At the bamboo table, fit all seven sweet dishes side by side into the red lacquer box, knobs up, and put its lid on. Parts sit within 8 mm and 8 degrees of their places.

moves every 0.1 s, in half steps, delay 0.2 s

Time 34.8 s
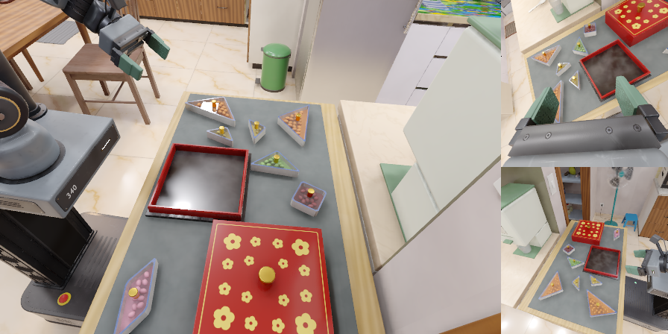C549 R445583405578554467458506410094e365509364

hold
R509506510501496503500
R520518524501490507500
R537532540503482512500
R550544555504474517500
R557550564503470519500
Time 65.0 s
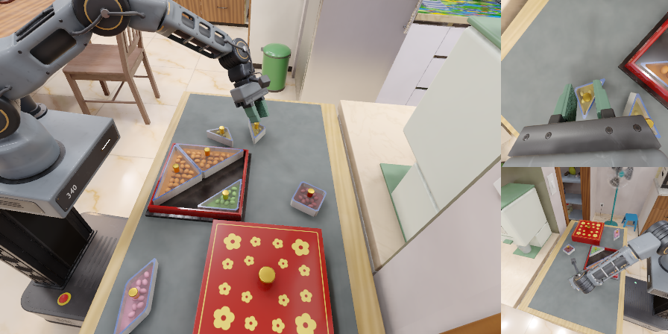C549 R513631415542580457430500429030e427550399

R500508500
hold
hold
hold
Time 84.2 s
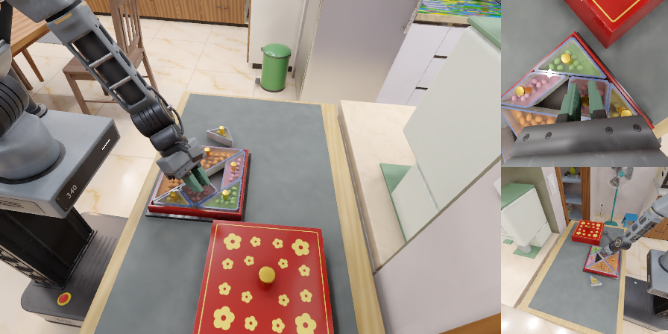C549 R476633350550579465442500418016e407521367

R500500500499500502510
hold
hold
hold
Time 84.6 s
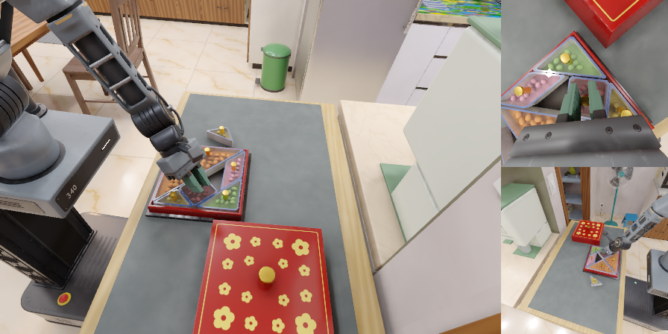C549 R476634350549580465442500418016e407521367

hold
hold
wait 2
R501480503
R502460510
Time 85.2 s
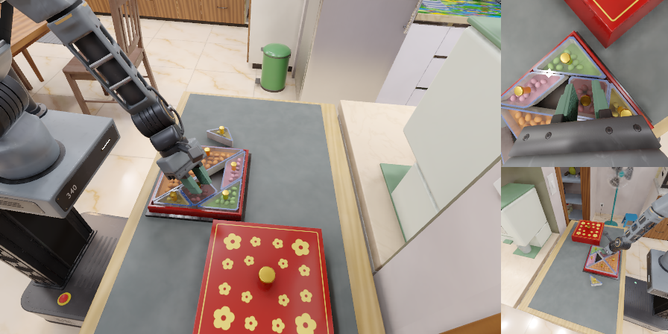C549 R476634350549580465442500418026e407521367

R507456538501502498500
R514462569500506500500
R519474591500508500500
R519484598500508500504
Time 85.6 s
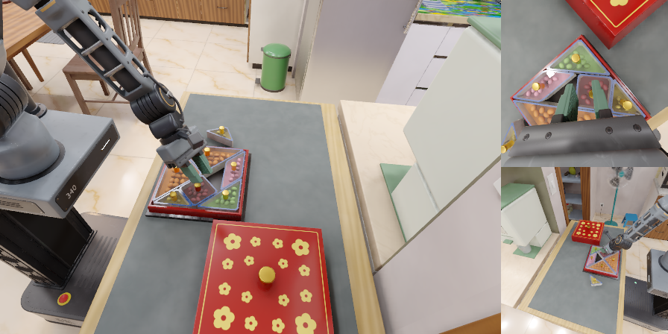C549 R477626356549579465441500419026e403518368

R519492598500508500500
R520496600499508502500
R520500600500510500500
R520502600500510500500
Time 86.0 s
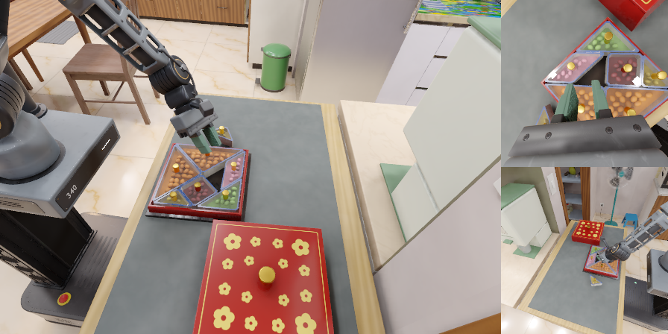C549 R480623377547579461436500423026e403519377

R520502600500508500500
R518506595502508501500
R515512572
R511516546500504500500
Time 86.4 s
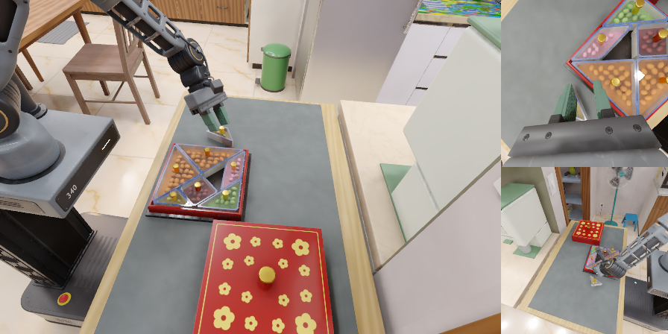C549 R484623396544580458432499427030e408525388

R504512521
hold
R500500500
hold
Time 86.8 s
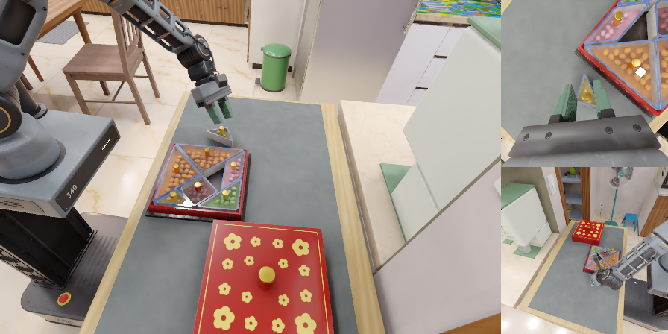C549 R486626407542580457429499429030e411530394

R502502501
R501512498
R501524498
R500538500
R500544500500500500470
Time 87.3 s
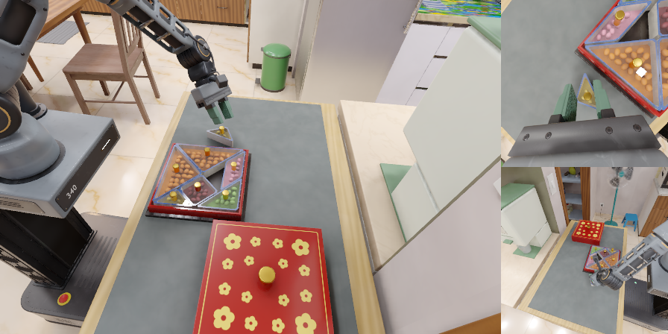C549 R486627407542580457429499429030e412530395

R500534500
R500520500
hold
hold
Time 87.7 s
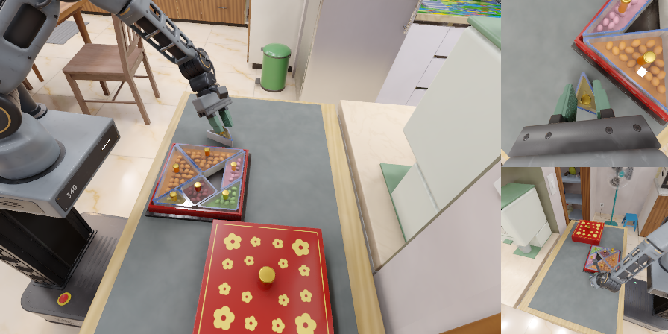C549 R486634407542580457429499429029e415534397

hold
hold
hold
R500478500
R501452498500496500500
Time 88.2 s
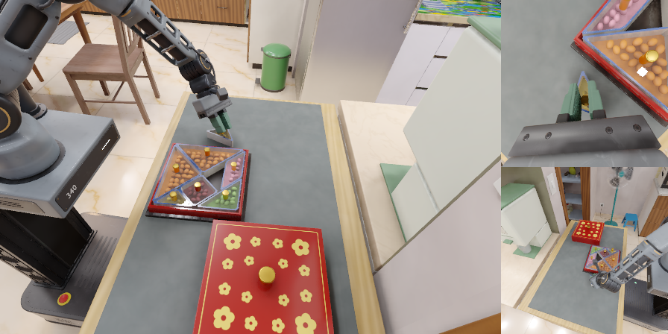C549 R486636407542580457429499429015e415535397

R500430489500486500500
R500428480500474500500
R502442475500466500500
R503462473500464500500
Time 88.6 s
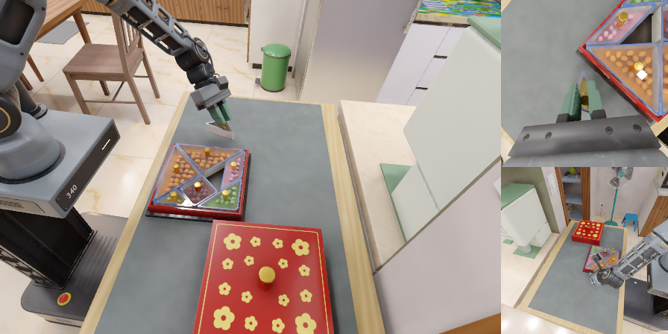C549 R486625406545580460435499424015e411529394

R503478473500462500500
R500484474502462501500
R500488474501462503500
R500492474499462502500
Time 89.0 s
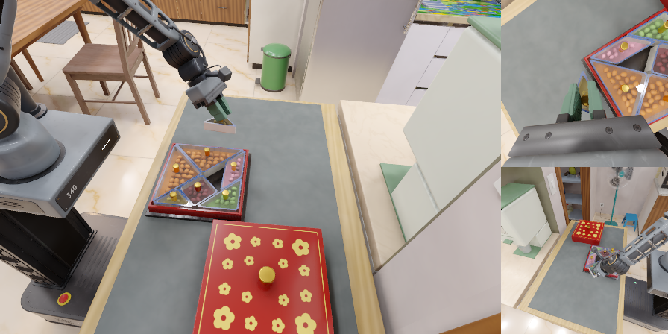C549 R487618400554580474458500409015e404521385

R500496474498464499500
R500496474499464497500
R498496475500462496500
R498498475502462496500
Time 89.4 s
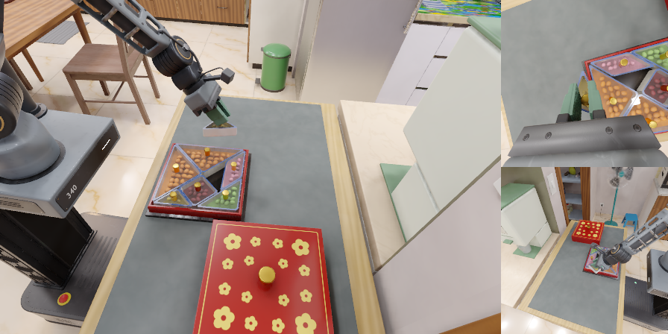C549 R487616395559580490484499401015e400518379

R498500475501462498500
R500500474501462498500
R500500474500464500500
R498500475499464502500
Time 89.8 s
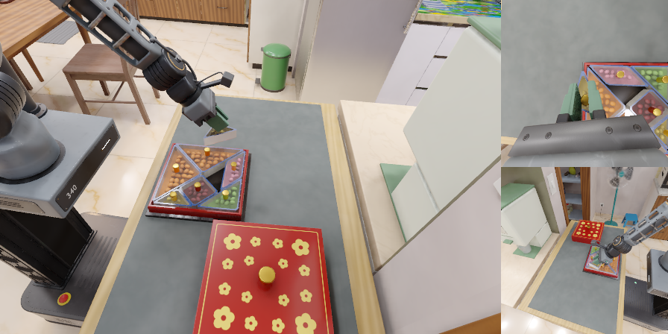C549 R487616390562579505509499400015e398516373

R498500475498464504500
R496500474498464504500
R498502475498466504500
R498500475498464504500
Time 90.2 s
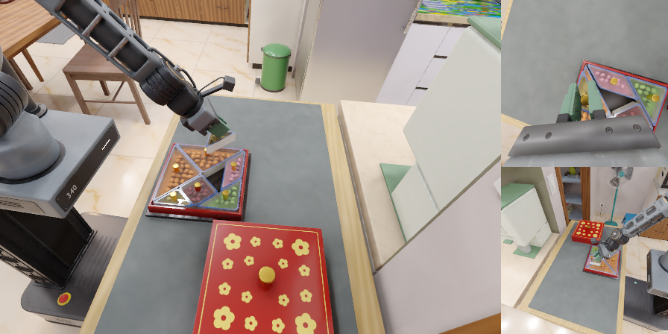C549 R487616385557579521536499407015e398516369

R498500475499464502500
R496498474500464500500
R496500474501464498500
R496500474501464498500
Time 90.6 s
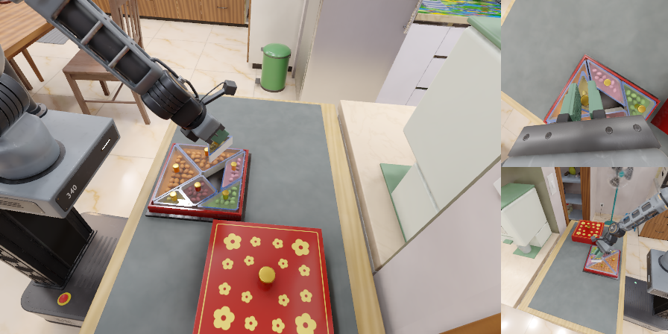C549 R486616379547581536562499421015e400517364

R496502474503466499500
R496506474503466499500
R497514472500464500500
R496522474500466500500
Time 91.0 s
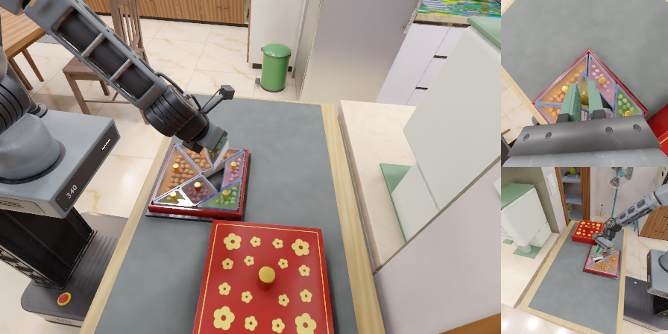C549 R485616374538580547578499438015e404519360

R497532481500476500500
R500536491500486500500
R500524496500494500500
hold
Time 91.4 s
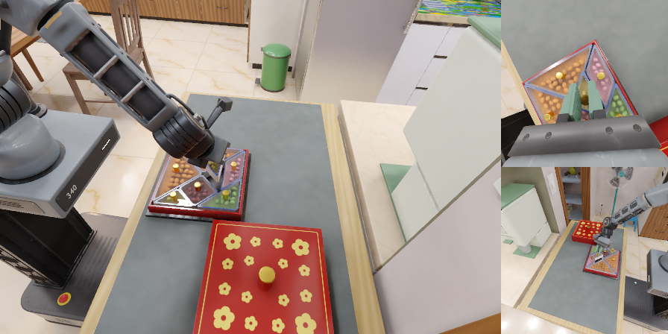C549 R484622368526580555591499459015e410523356

hold
hold
R502506501
R499512502
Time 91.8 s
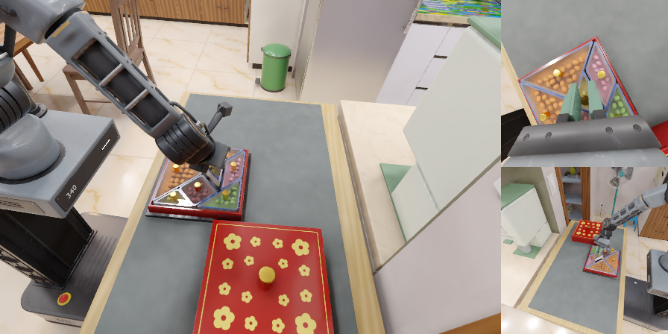C549 R484624368525580555592499460015e412525355

R499518502
R498522499
R500530500
R500534500
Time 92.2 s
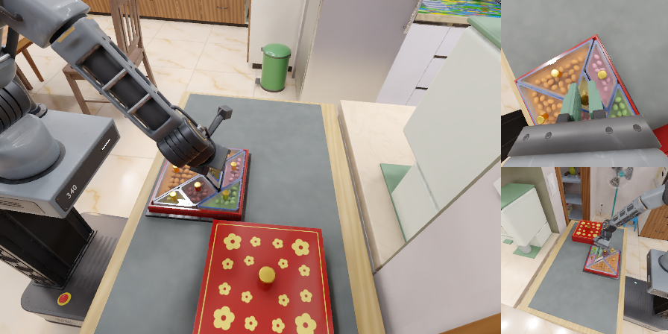C549 R484627368525580555592499460015e414526355

R500528500
R500516500
R500506500
R500502500498498499500
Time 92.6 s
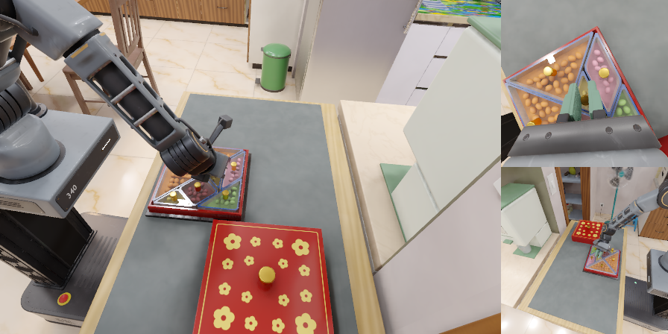C549 R484633368525580555592499460015e417529354

hold
hold
R500500500500500500511
hold
hold
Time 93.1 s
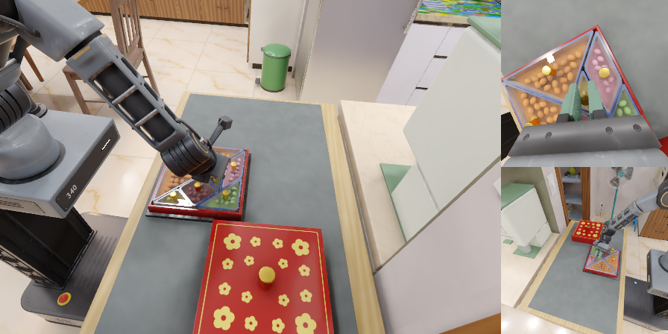C549 R484634368525580555592498461015e418529354

hold
hold
hold
hold
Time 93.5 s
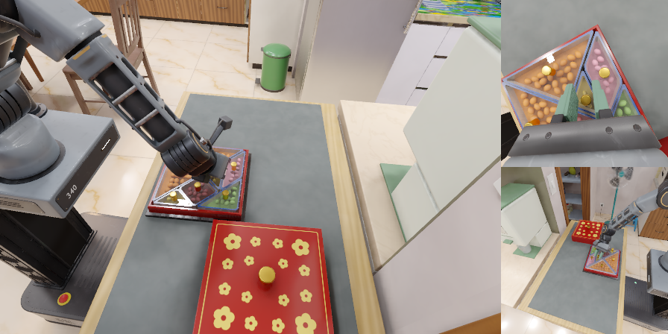C549 R484634368525580555592498461026e418530354

hold
R502474496
R506448487500504500500
R518434460500512500500
R530438430499520502500
R542450409499526502500
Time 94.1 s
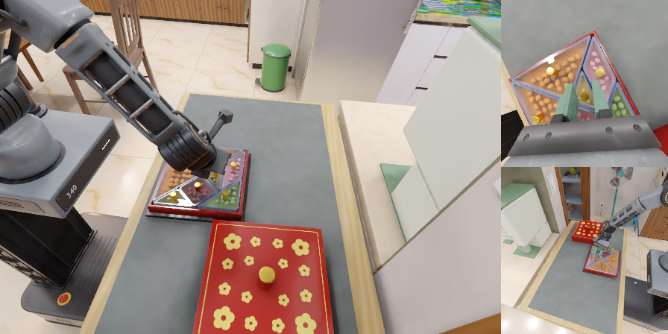C549 R485626366526580554591498459026e415527354

R545466402499528502526
R547478398497528501500
R546484394497530501500
R547488392497530501500
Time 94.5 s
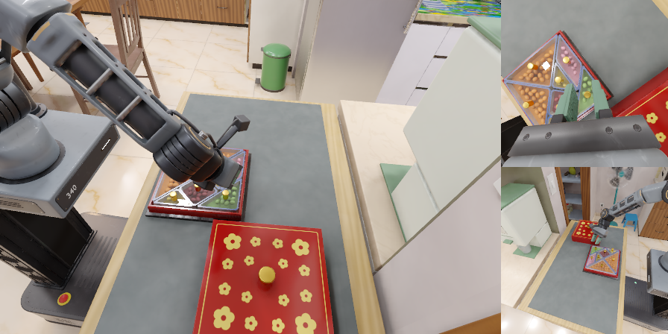C549 R494617347535581548582499443026e412526349

R549494393497530501500
R549498393499530502500
R547498392499530502500
R547500392497530501500
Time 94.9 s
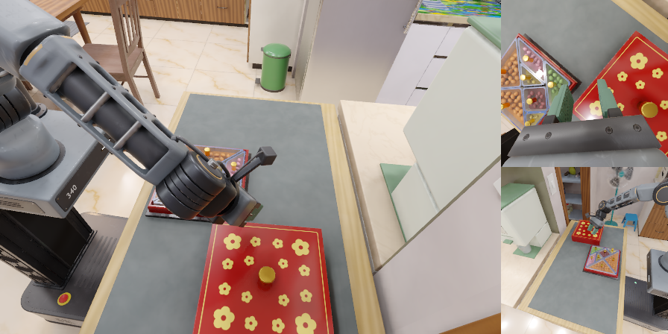C549 R504614324543582539567499426046e416532341

R545506397497530501500
R536514422498524499500
R524520449498516499500
R512514477
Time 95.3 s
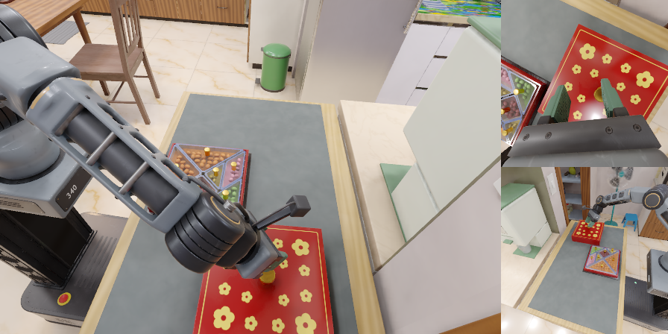C549 R514615302549583528550500414052e421543331

hold
R500500500
hold
R500502500
R500514500
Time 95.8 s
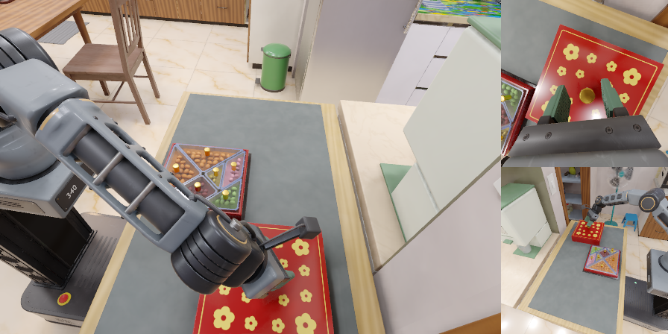C549 R516617297550583525546499411052e423549328

R500530500
R500544500
R500548500500500500460
R500538500500500500460
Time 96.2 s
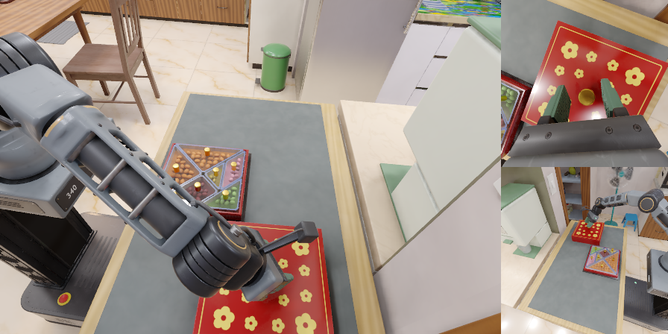C549 R516620297550583525546499411052e424550328

R500522500500500500460
R500510500
R500502500500500500460
R500500500500500500464
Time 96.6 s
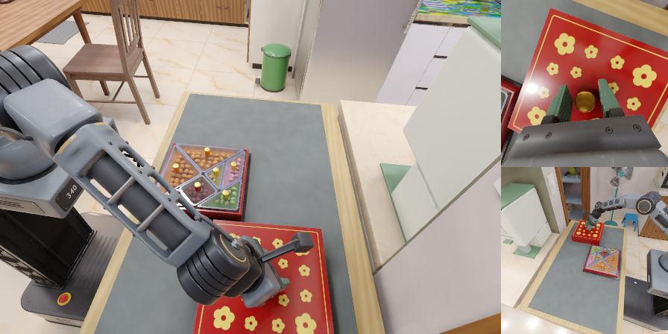C549 R516628297550583525546499411045e425553327

hold
hold
hold
R500474500
R498446506
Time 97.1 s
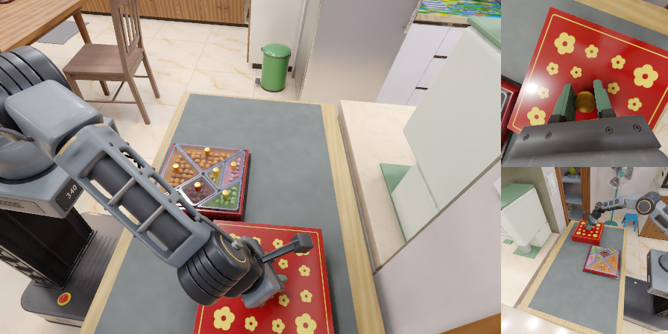C549 R516629297550583526546499411031e425554327

R487418525
R471414551
R459428574
R451448588500500500500
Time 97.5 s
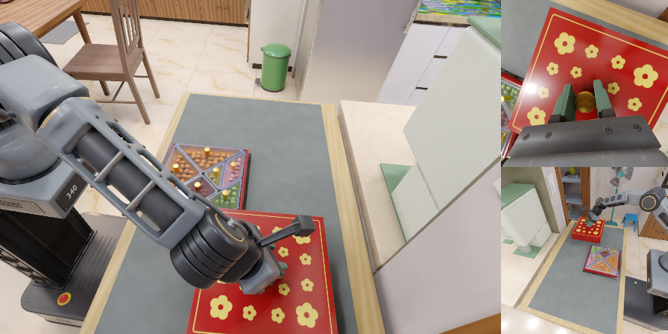C549 R515619299550583525546499411031e423547329

R447466597
R445476601
R445486602
R445490602
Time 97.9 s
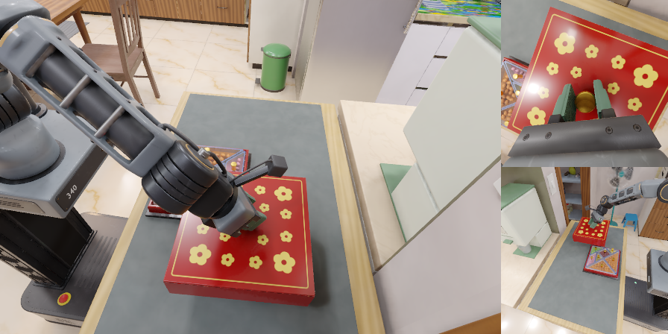C549 R505608317551582525545499411031e412529341

R443494602
R443498602
R445502601
R446510599
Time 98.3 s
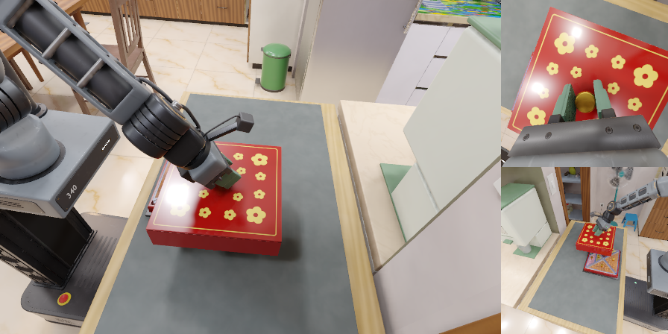C549 R492606341551582525545499411031e401519352

R447524597
R452538586
R467544555
R485542524
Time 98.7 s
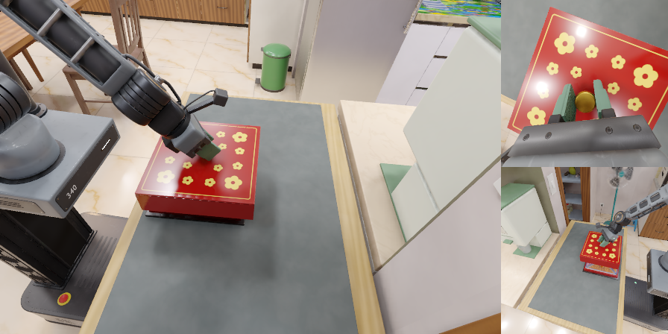C549 R481610362551582525545499411031e392514361

R495526507
hold
R498498499500502500500
hold
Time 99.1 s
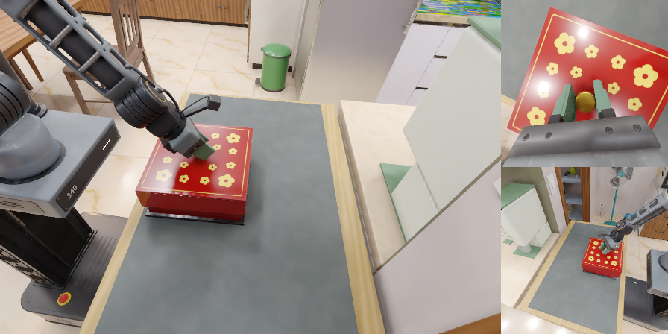C549 R478617367550583525546499411031e394514362

hold
R500502500
R500510500
R500518500
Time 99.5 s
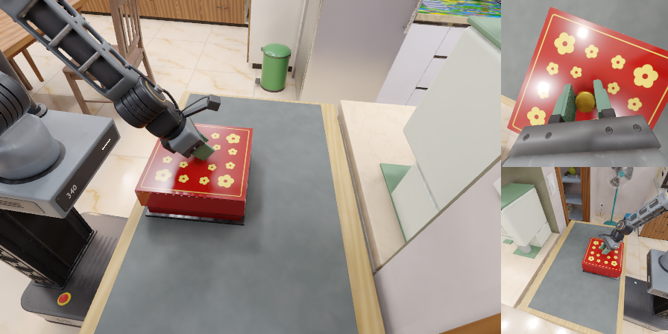C549 R478617367550583525545499411031e394514362

R498522499
R498528499
R500532500
R500526500
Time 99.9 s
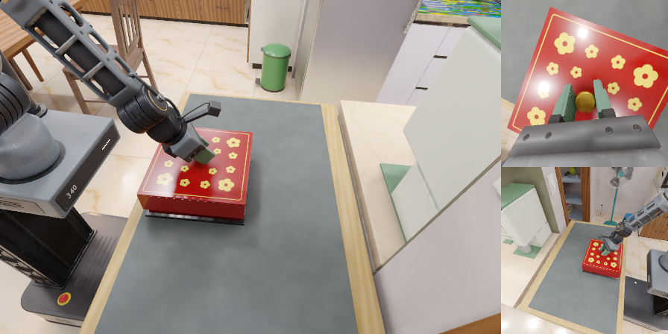C549 R478621367551583525545499411031e397515362

R498516499
hold
hold
hold
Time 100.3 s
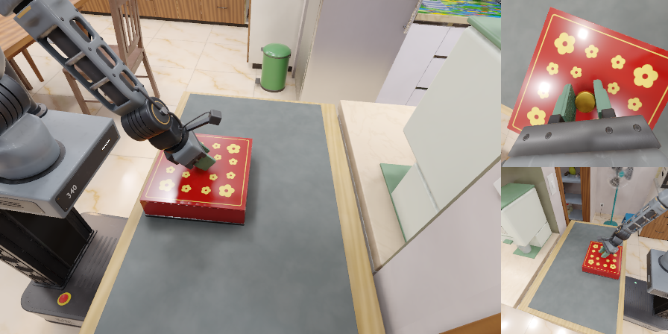C549 R478627367550583525545499411031e401517361

R500500500500500500524
hold
hold
hold
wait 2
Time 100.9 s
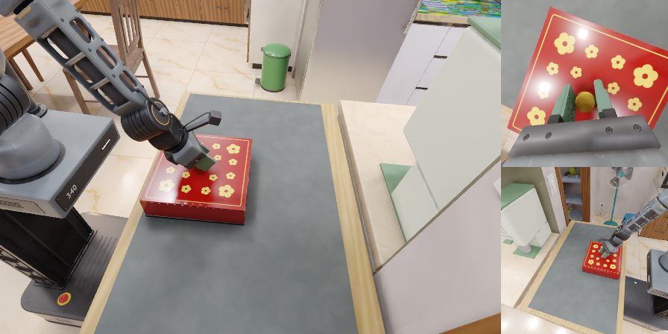C549 R478627367550583525545499411037e401518361

hold
hold
R500490500500500500539
R500472500
